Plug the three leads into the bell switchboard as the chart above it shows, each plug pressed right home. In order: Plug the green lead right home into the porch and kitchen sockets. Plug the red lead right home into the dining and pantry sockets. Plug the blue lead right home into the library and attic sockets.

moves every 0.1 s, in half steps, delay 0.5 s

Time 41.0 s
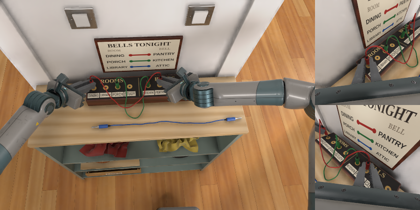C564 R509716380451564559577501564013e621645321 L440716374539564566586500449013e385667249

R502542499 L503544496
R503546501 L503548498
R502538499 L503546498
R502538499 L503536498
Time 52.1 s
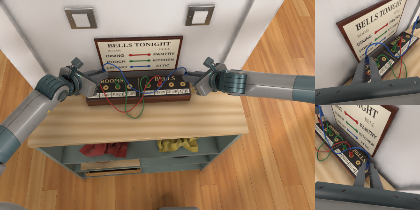C564 R535708381455571555574495567013e640636313 L454703378539565565586500448013e389661258

R502500499
hold
hold
hold
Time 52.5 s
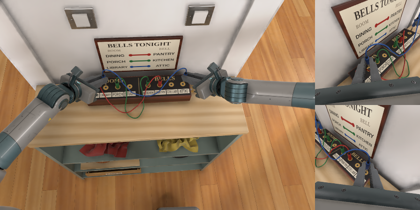C564 R534711382451564559577500563013e645644314 L453710376539564566586500449013e388665255

hold
hold
hold
hold
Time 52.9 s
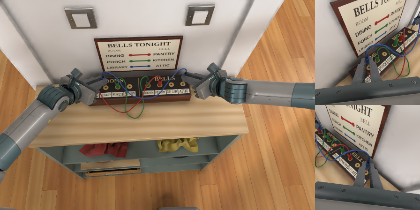C564 R534711382451564559577500563013e645645314 L453711375539564566586500449013e388666255

hold
hold
hold
hold
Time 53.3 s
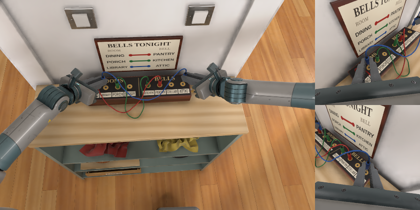C564 R534711382451564559577500563013e645645314 L452711375539564566586500449013e388666255

hold
hold
hold
hold
